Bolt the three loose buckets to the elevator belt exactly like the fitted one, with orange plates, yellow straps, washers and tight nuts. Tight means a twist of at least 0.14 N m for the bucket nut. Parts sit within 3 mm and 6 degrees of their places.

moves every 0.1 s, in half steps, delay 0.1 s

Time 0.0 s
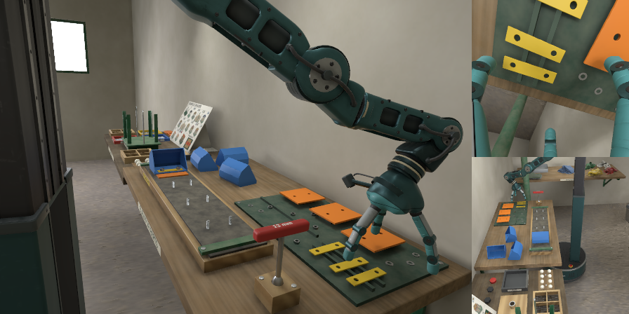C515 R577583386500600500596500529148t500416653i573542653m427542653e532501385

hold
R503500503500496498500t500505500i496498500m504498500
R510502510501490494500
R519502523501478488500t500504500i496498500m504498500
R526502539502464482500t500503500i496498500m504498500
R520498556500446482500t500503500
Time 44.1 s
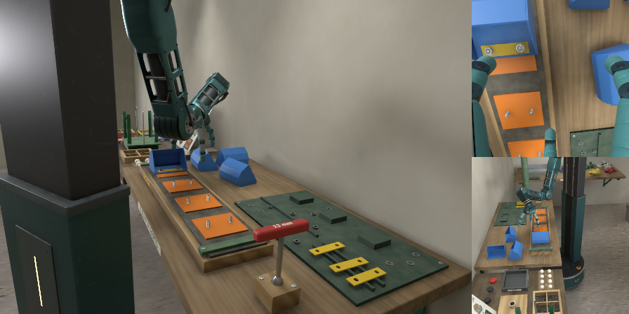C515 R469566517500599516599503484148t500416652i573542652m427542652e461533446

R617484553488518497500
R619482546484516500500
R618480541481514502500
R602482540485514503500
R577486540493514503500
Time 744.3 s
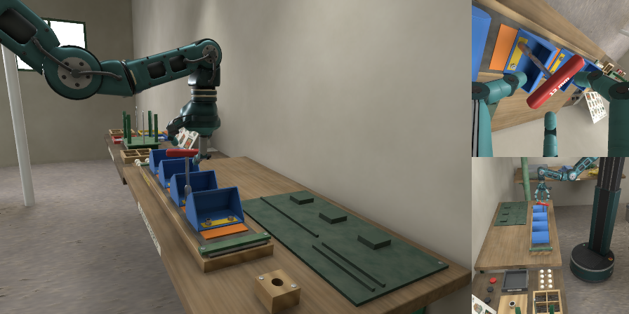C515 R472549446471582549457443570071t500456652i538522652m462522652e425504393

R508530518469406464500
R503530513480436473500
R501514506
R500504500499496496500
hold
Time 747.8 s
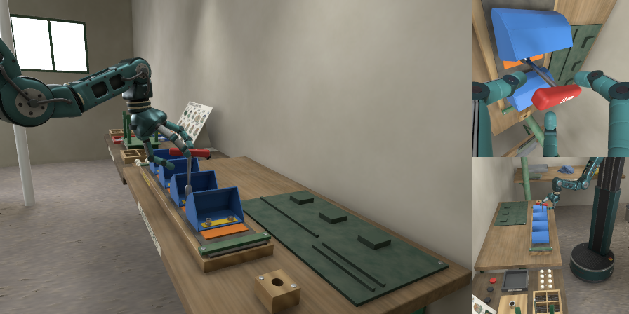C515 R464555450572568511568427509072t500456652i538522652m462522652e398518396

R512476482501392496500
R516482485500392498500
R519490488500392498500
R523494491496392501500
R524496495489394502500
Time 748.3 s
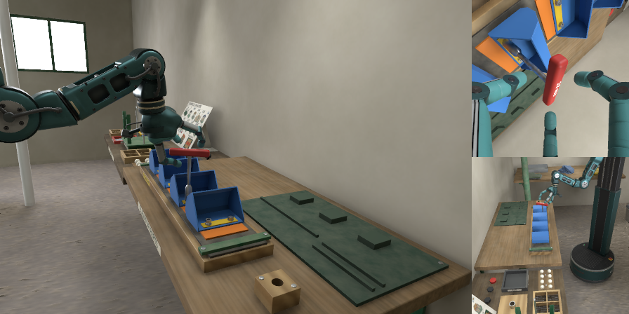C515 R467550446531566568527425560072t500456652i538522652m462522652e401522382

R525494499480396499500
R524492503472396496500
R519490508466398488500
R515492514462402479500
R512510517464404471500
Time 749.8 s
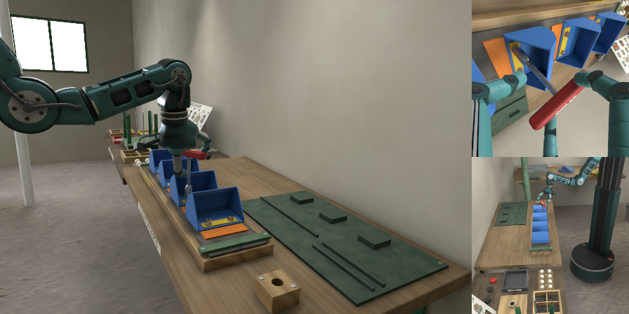C515 R467556446514568572513427567072t500456652i538522652m462522652e410518383

R483500512504604499500
R486500515500604500500
R490500518500602500500
R491500523499604504500
R495498523500606508500
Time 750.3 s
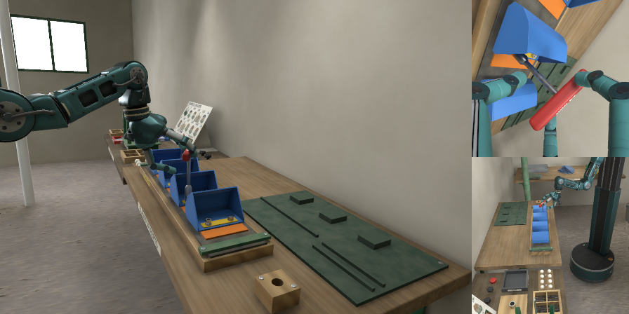C515 R464556450571567523564426520072t500456652i538522652m462522652e395522390

R499496524500606516500
R503494523504604528500
R508490520513602534500
R513488515520600537500
R516488512529596535500
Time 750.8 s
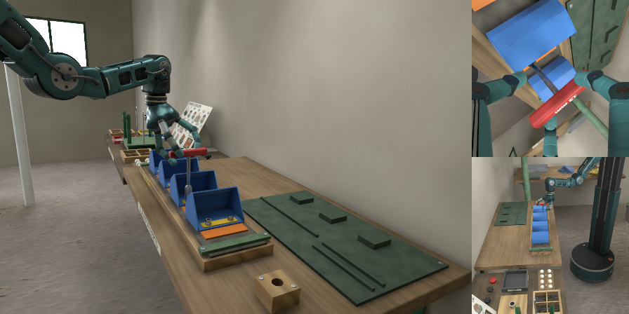C515 R464555455544584467566445448072t500456652i538522652m462522652e411502412

R519488508536596531500
R513492505530572521500
R506496501514532509500
hold
hold
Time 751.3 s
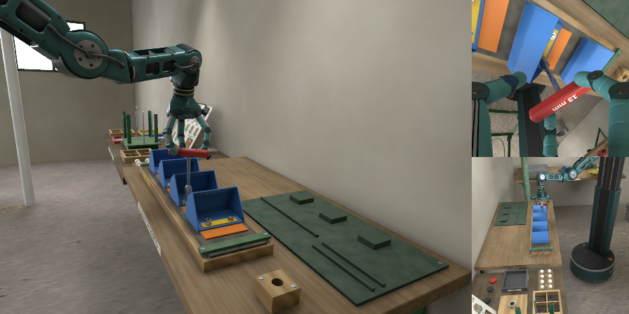C515 R466553456513594470537467413072t500456652i538522652m462522652e420496410

R491506496484460488500
R482510490468420476500
R478512487466402470500
R483510484471402465500
R488508479480402463500
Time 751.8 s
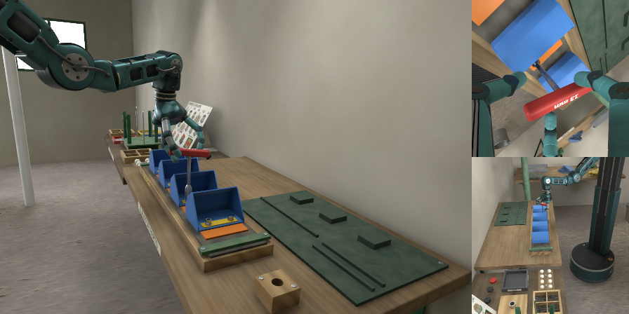C515 R464555454548583470568444453072t500456652i538522652m462522652e412502411

R493504476489400467500
R500494473495396476500
R506482475500394484500
R512476476502394492500
R515478481500392498500
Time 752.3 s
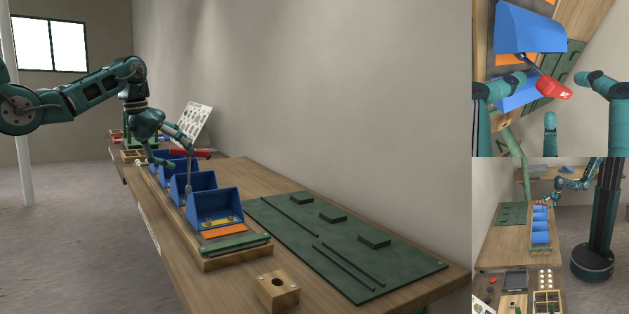C515 R464553449569566528562425524072t500456652i538522652m462522652e396521391

R518484486500392500500
R519490488498392500500
R522494493496392501500
R523496497489392502500
R523494499480394499500
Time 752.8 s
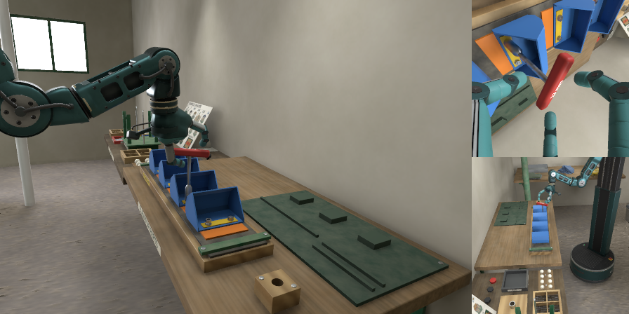C515 R468550446506569572506427569072t500456652i538522652m462522652e412517384

R522492503471398493500
R520490511464400486500
R515492514462402477500
R511514517464404469500
R507534516472418469500
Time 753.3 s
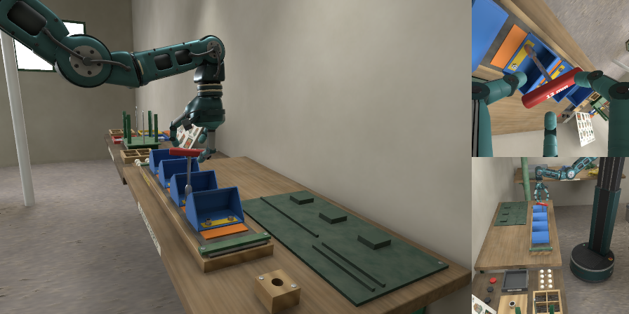C515 R473549447467587536439451562072t500456652i538522652m462522652e427499398

R500532502494484492500
R491520488516556518500
R486514480533592528500
R484512482537598527500
R478510487537600519500
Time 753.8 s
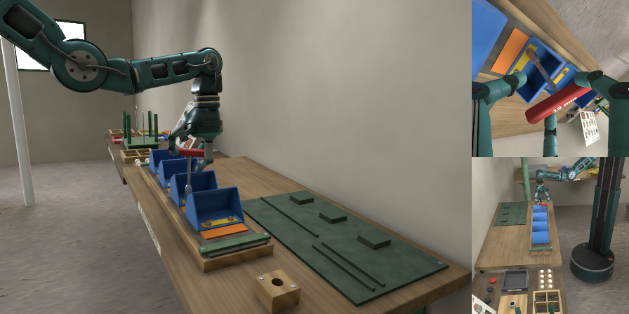C515 R471555446472582549457443570072t500456652i538522652m462522652e426501397

R474508496533602510500
R470506504524604501500
R473504508517604498500
R479502510509604498500
R483500511504604501500
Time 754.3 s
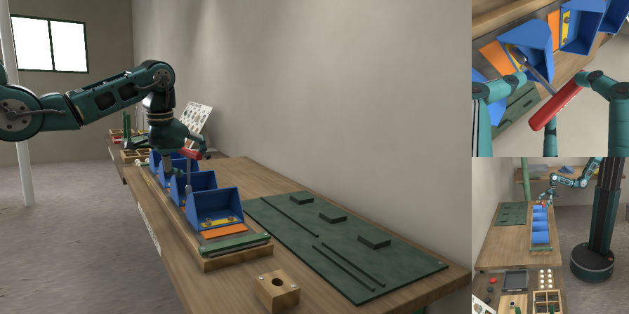C515 R466556447531566568527425561072t500456652i538522652m462522652e404522382

R486500515502604500500
R489500520500604500500
R491500523499604504500
R495498523500606510500
R501496523501606521500
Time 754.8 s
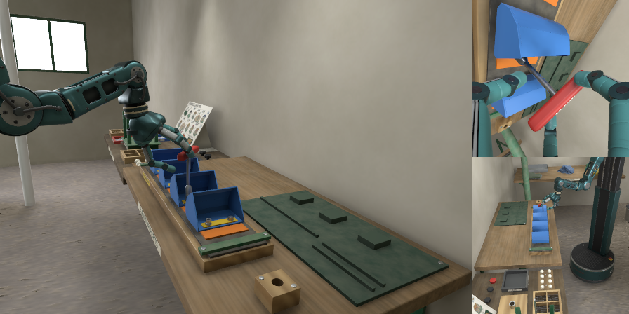C515 R464556450573567513566426511072t500456652i538522652m462522652e395522391

R505492524505604530500
R510490521512600536500
R513490515523598536500
R516488512531598534500
R517488508535592528500
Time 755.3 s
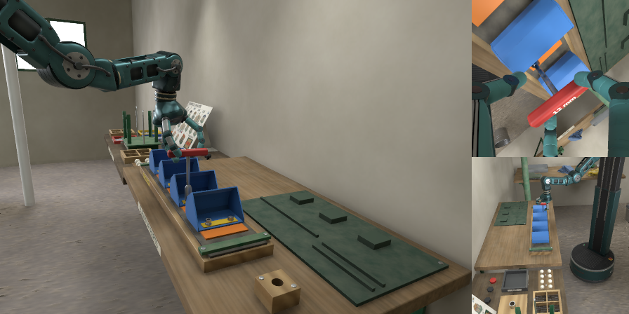C515 R465555455536587465560450438072t500456652i538522652m462522652e412501412

R504496501514532511500
R487506493482454488500
R480512489470410471500
R481512485471402465500
R486508478477402464500
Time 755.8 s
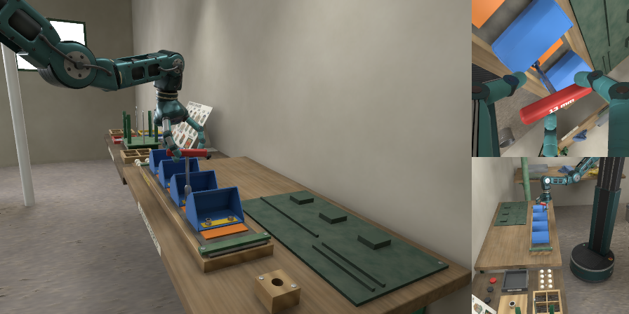C515 R464555454551581471569441457072t500456652i538522652m462522652e408505410

R492504473485398466500
R500496471496396474500
R504484474500394482500
R509478477502394490500
R513476480501394496500
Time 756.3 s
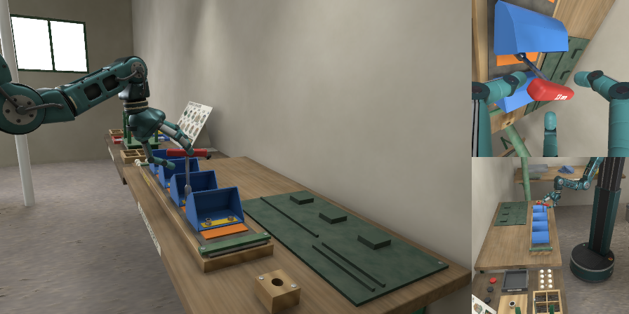C515 R464553449570567525563425522072t500456652i538522652m462522652e396521392

R516482485500392498500
R519490488498392500500
R525494491496392501500
R524496495491392502500
R523494499482394500500
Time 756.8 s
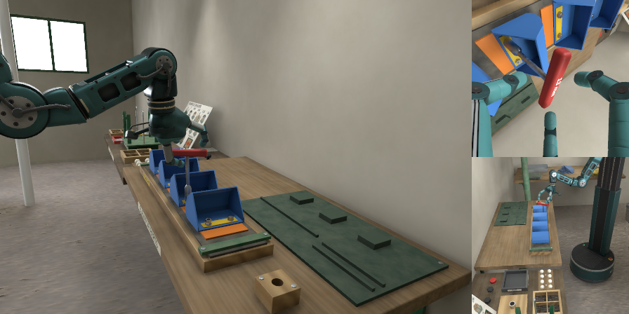C515 R468550446517567572516426566072t500456652i538522652m462522652e406521383

R522492503470396495500
R521490509464398488500
R517490514462400479500
R513510515464402471500
R508532518469406466500
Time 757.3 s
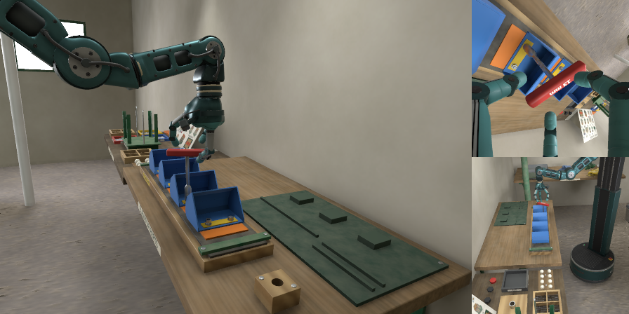C515 R473549447467586538442450564072t500456652i538522652m462522652e427500397

R503530513480436473500
R501514504
R498504500499496496500
R500502498
hold
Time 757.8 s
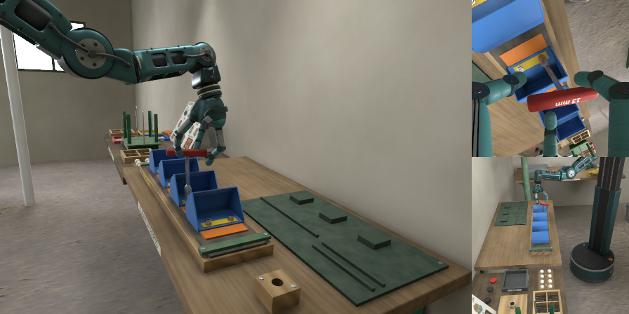C515 R474553448471595514415468542072t500456652i538522652m462522652e425496405

R500500500502504502500
R495504495509534514500
R489508485520570527500
R486512480532592532500
R484510482537598527500
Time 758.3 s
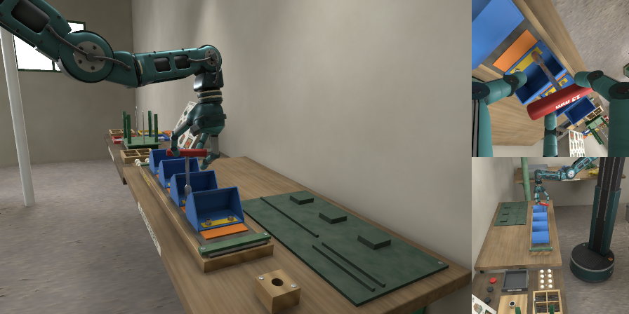C515 R472555447467588535439452563072t500456652i538522652m462522652e427497401

R480510487537598519500
R475508494535600510500
R473506502526602504500
R474504506518604500500
R477502509511606498500
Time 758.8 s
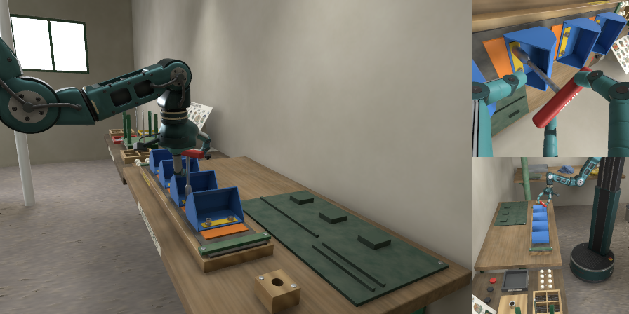C515 R467556446514568572513427567072t500456652i538522652m462522652e410518384

R481500512504604499500
R486500515500604500500
R490500518500604500500
R491500523499604504500
R495498523498606508500
